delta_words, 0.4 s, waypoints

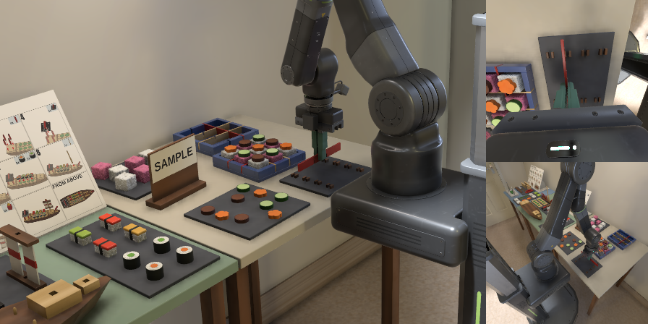R 142 745 1839, -1 100 0, 75 0 -67, 3. Base. Camera 800, -2 38 93, 100 6 0

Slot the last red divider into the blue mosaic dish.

R left 71 up 40 away 63 ccw 22 close 3 B500500500
